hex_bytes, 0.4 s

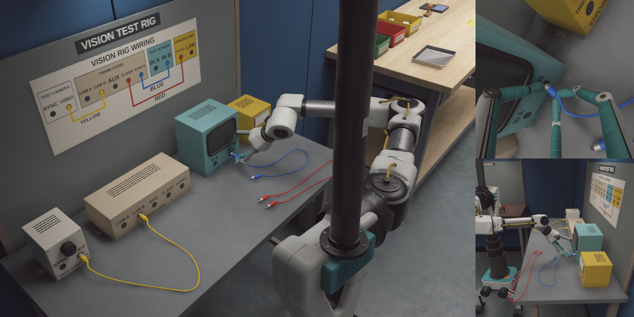R -22 962 1290, -50 74 45, 56 67 -49, 20, tips 0 -26 200, 7 8 198, -9 9 199. Base. Camera 1010, -1 60 80, 100 2 0

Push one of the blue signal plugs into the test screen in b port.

7FB7A38248097FD80CF708008008008007DF7FB8027E97FB800800800
